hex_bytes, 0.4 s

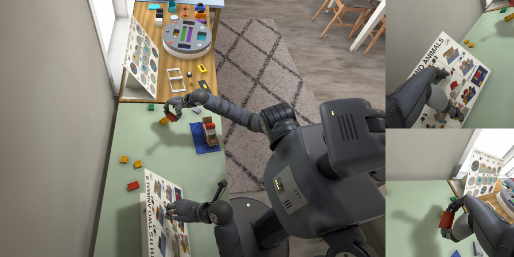R -26 1025 747, -16 97 -16, -73 -1 69, 42, tips 15 17 124, 23 74 126, 6 74 125, -10 42 56, -22 41 51. L 48 957 261, 0 100 0, 94 0 -34, 96, tips 15 12 123, 21 -106 124, 4 -106 125, -13 -107 122, -28 -104 102. Base. Camera 1159, 6 83 55, 100 -8 0

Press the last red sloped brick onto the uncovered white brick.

7E17CB7DC8007FF7F6B59800800800800800800800800800800800800800800800800800800800800800000800800800800800800800800800800800800800800800800800800
